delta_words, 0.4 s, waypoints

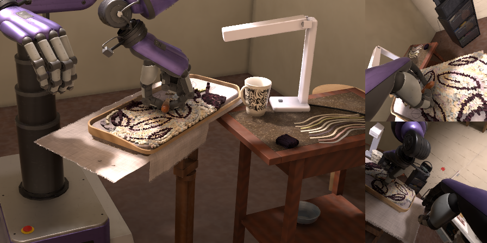R -338 597 1503, 25 95 -18, 78 -31 -54, 40, tips 26 49 218, 37 115 219, 7 115 219, -22 116 213, -48 119 191. L -33 719 1636, 1 98 18, -100 0 6, 6, tips 30 -58 195, 31 -101 198, 11 -79 110, -17 -75 98, -39 -73 89. Camera 781, 1 43 91, 100 -2 0

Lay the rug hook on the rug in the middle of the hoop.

R right 0 open 1t500500500i501500500r500499500l500500500 L right 0 tipaway 0 open 3t500502500i500498500m500500500r500500500l501500500
